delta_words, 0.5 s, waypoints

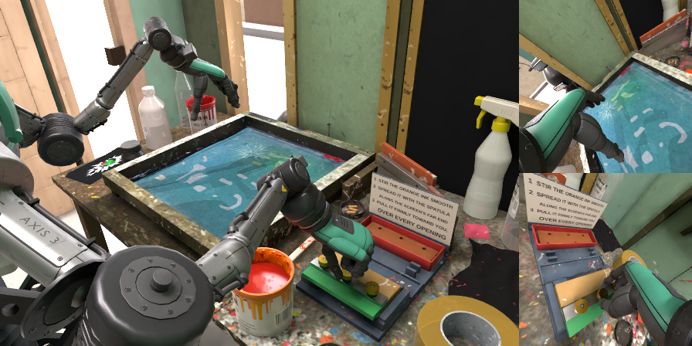R 118 520 523, -1 100 1, 99 1 -12, 5, tips 11 34 124, 20 62 125, 7 45 63, -10 43 56, -22 42 51. L -132 362 929, 0 100 0, -81 0 -59, 96, tips 15 12 123, 21 -106 124, 4 -106 125, -13 -107 122, -28 -104 102. Base. Camera 597, -3 51 86, 100 7 0

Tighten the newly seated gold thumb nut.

R right 1 near 1 tipnear 1 cw 8 close 5t516528488i501475488m500499501r500500500l501499501 L right 0 tipaway 0 B500500500
